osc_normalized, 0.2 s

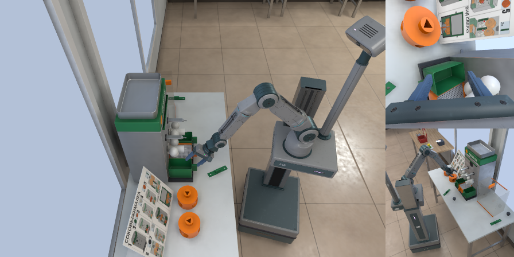R 285 -565 215, 25 -59 -77, 14 -77 63, 72. Base. Camera 1153 -323 1547, -63 -17 -76, -26 97 -1

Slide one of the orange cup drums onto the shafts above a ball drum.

[0.181, -0.004, -0.070, 0.178, 0.119, 0.072, -0.31, 0.000, 0.000, 0.000]
